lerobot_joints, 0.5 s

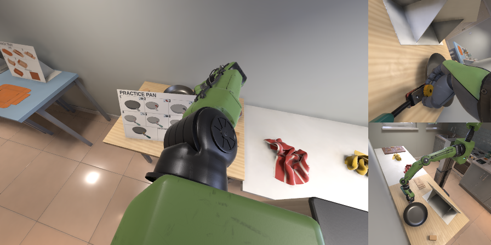R joints -52 73 34 58 33, 143 -736 70, 15 -35 -92, 83 55 -8, 32, tips 15 23 124, 24 69 126, 6 70 125, -10 40 66. Torso joints 816. Base. Head -74 56. Camera 69 -69 700, 15 -54 -83, -96 -27 0
{"j1.pos": -52.4, "j2.pos": 73.1, "j3.pos": 34.3, "j4.pos": 58.4, "j5.pos": 32.6, "grip.pos": 33, "thumb_x.pos": 14.9, "thumb_y.pos": 22.7, "thumb_z.pos": 124.3, "index_x.pos": 24.1, "index_y.pos": 69.2, "index_z.pos": 125.6, "middle_x.pos": 6.1, "middle_y.pos": 70.3, "middle_z.pos": 125.3, "ring_x.pos": -10.4, "ring_y.pos": 39.9, "ring_z.pos": 65.8, "t1.pos": 816.2, "forward.pos": 0.0, "left.pos": 0.0, "turn_left.pos": 0.0, "pan.pos": -74.5, "tilt.pos": 55.6}

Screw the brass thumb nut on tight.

{"j1.pos": -52.3, "j2.pos": 73.1, "j3.pos": 34.3, "j4.pos": 58.3, "j5.pos": 32.5, "grip.pos": 12, "thumb_x.pos": 15.3, "thumb_y.pos": 25.8, "thumb_z.pos": 124.1, "index_x.pos": 23.3, "index_y.pos": 59.3, "index_z.pos": 125.8, "middle_x.pos": 6.1, "middle_y.pos": 64.8, "middle_z.pos": 125.1, "ring_x.pos": -10.4, "ring_y.pos": 40.0, "ring_z.pos": 65.5, "t1.pos": 816.2, "forward.pos": 0.0, "left.pos": 0.0, "turn_left.pos": 0.0, "pan.pos": -74.4, "tilt.pos": 55.6}
